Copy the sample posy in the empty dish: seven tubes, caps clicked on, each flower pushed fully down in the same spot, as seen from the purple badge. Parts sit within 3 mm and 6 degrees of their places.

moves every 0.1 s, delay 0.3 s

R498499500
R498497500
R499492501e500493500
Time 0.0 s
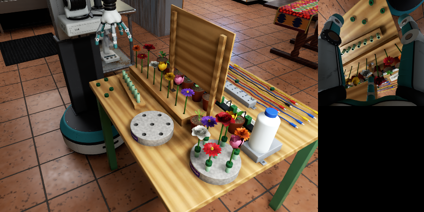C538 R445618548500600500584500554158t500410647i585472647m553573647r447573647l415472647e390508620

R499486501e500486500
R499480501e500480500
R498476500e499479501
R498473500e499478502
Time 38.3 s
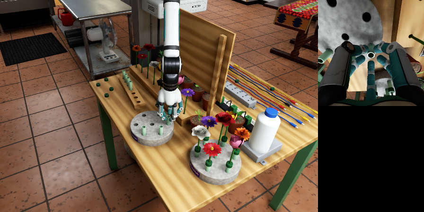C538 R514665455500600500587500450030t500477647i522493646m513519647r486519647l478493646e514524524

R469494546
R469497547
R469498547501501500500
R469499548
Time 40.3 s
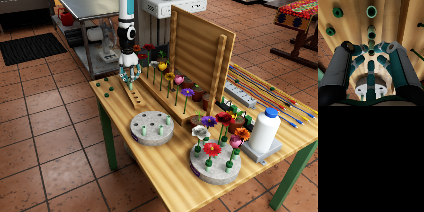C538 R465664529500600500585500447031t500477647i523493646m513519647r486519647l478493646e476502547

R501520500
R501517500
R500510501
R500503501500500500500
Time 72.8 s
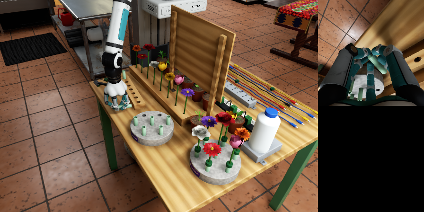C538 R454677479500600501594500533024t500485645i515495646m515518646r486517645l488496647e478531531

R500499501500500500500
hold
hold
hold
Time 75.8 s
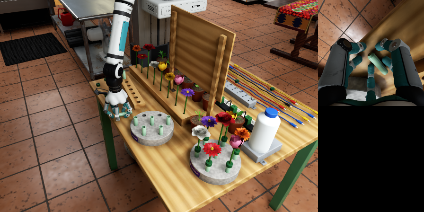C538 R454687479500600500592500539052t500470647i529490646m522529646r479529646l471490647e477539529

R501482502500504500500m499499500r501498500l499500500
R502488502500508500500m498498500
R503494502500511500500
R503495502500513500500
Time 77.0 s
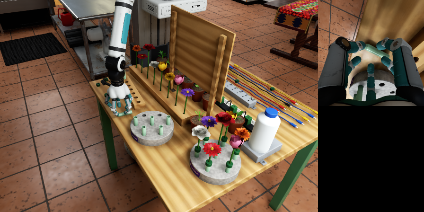C538 R457679480500600500600500490050t500467647i531490646m520527646r480527646l469490647e479530530

R505499503500519500500
R505499504500518500500
R505498504500518500500
R505499503500519500500
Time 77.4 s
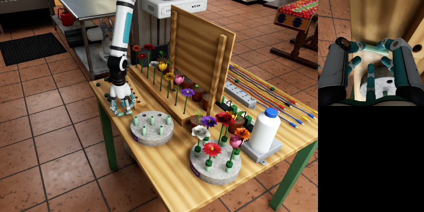C538 R459679481500600500594500467050t500467647i531490646m520527646r480527646l469490647e480530530

R505499503500519500500
R505499503500518500500
R504498503500518500500
R504498503500518500500
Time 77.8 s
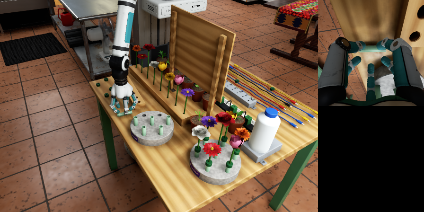C538 R461679482500600500580500439050t500467647i531490646m520527646r480527646l469490647e481529530

R505498504499519500500
R505498504499519500500
R505498503500518500500
R505499503500518499500
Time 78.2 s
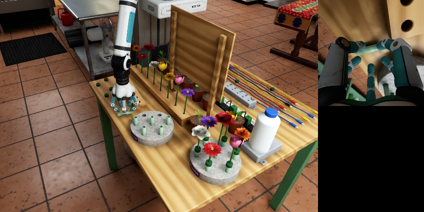C538 R463679483500600500560500420050t500467647i531490646m520527646r480527646l469490647e482528530

R505499503500519500500
R504499503500519500500
R504499503500518500500
R504499503500517500500
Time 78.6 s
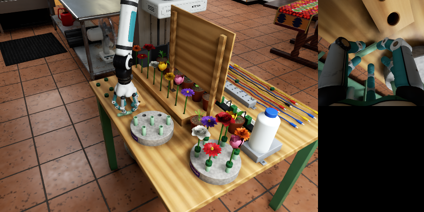C538 R465679484500600500536500407050t500467647i531490646m520527646r480527646l469490647e483527529

R504498503500513500500
R503498502500509500500
hold
hold
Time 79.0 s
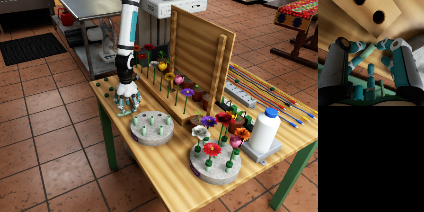C538 R466679484500600500514500401050t500467647i531490646m520527646r480527646l469490647e484527529

R500499502
hold
hold
hold
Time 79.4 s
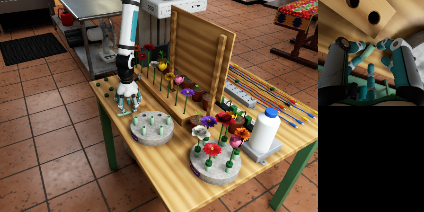C538 R467679484500600500509500400050t500467647i531490646m520527646r480527646l469490647e484526529

R502503502499501500500
R503508502499502500500
R503511502500502500500
R502512501
R501512501
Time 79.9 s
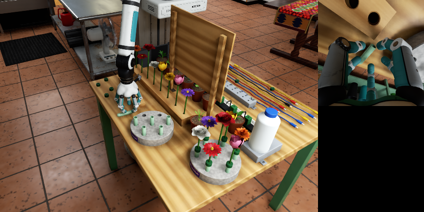C538 R467681485500600500507500400050t500467647i531490646m520527646r480527646l469490647e484528529

R500512502
R500507501
R500502501
hold
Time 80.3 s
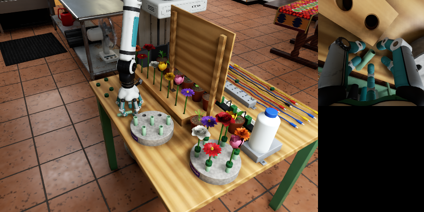C538 R468686485500600500507500400050t500467647i531490646m520527646r480527646l469490647e484531528

Rt500502500i499500500r501499500l502501500
Rt500505500i495501500m498497500r503497500l505502500
Rt500505500
Rt500505500i495501500r502497500l505502500
Rt500505500i495502500m498497500r502496500l505502500
Rt500505500i495502500m498497500r502496500l505501500
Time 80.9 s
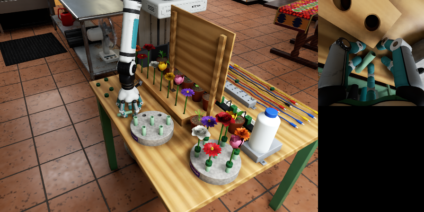C538 R467687485500600500506500400048t500469647i530490647m519526646r481526646l471491647e484533527

Rt500505500i495502500r501499500l506502500
Rt500505500i495502500m498497500r499501500l500500499
Rt500505500i495502500m498497500
Rt500505500i495502500m498497501
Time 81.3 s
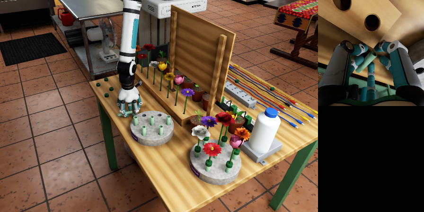C538 R467687485500600500506500400036t500477647i523492647m516523646r484522647l476492647e484533527

Rt500505500i495502500m498497500
Rt500505500i495502500m497496500
Rt500506500i494502500m497496500
Rt500506500i494502500m497496500
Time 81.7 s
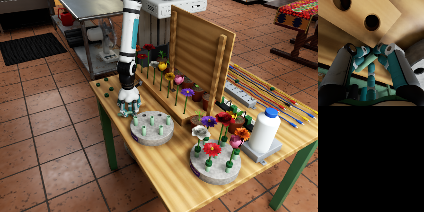C538 R467687485500600500507500400031t500483647i518494647m514520647r483524647l476492646e484533527

Rt500502499i496501499m497496500
Rt500503498i496501497m498497498r502496499l503501499
Rt500506495i492502494m496493495r505492496l507503497
Rt500510494i488503493m494490493r507489495l511504495
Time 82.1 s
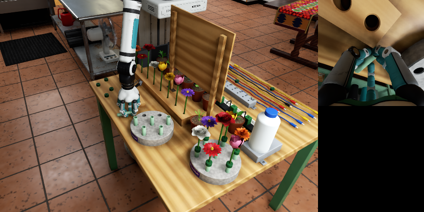C538 R468687485500600500506500400025t500487648i513496648m512517647r483524647l476492646e484533527

Ri489502494
Ri491500496r504492497l506504497
Rm495490495l504504498
Rm496490495r502492497l503505498
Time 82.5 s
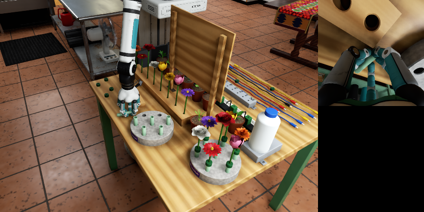C538 R467687485500600500507500400021t500488646i510499645m510515646r486521645l481492644e484533527

hold
R500497501
R500487501i493498496
R500475501
R500467501500501500500
R502462502
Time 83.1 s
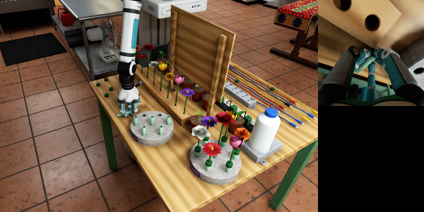C538 R467686485500600500506500400020t500488646i509499645m510515646r487521645l481492644e484531528

R507455503500502500500i493497497m497489495r501492497l503506498
R513449505500503500500
R520448507500504500500
R525450508500505500500
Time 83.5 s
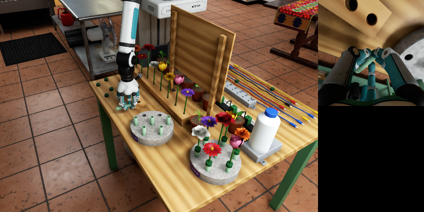C538 R468672485500600500505500400020t500488646i510499645m510515646r487521645l481492644e486518532

R528451509501505499500
R528451509501505499500t501510495r500491497
R528451510500505500500
R528451510500505500500
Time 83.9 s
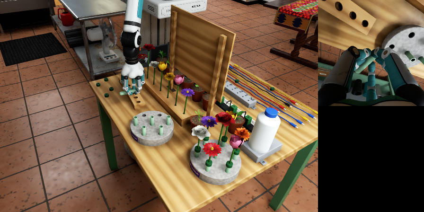C538 R477650487500600499499499400020t500488646i510498645m511514646r487521645l481492645e494500541

R528451509501505499500
R528451509501505499500
R529452509500505500500
R529452509500505500500t501511494i493496497m497490495r499491497
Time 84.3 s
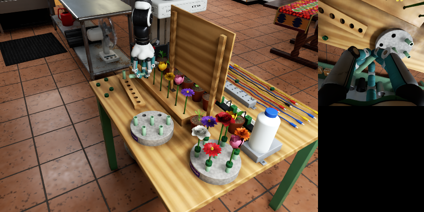C538 R487632490499600499492499400020t500487647i510498645m510514646r487521645l481492645e501488550

R528451509501505499500
R528451509501506499500
R528452509500506500500
R529452509500505500500
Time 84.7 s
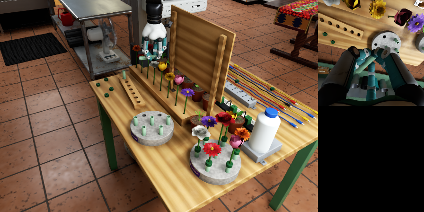C538 R501609494499600499484499401020t500487647i510498645m511514646r487521645l481492645e511474569

R529452509501505499500
R529453509501505499500
R531454509501505499500
R533456511500505500500t501512493i493497497m498490495r498490497l503507497
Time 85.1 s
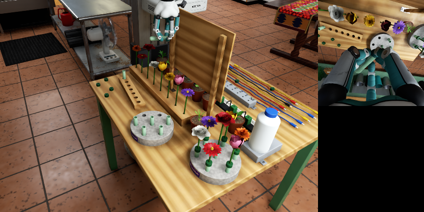C538 R512591497499600499477499403020t500487647i510498645m511514646r487521645l481492645e514470581

R538462513500505500500t501512493
R542468515501505499500t501512493
R546477517501505499500t501512494
R549486519500505499500t501512494
